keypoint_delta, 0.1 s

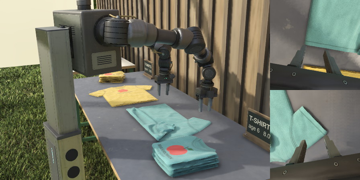R 367 588 1526, -6 100 -2, 94 7 34, 46. L 163 586 1824, -6 100 -2, -94 -7 -33, 46. Base. Camera 673, -1 29 96, 100 3 0

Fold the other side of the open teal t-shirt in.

R503500501503500502503499502 L504499503503502499503500499 B500500500
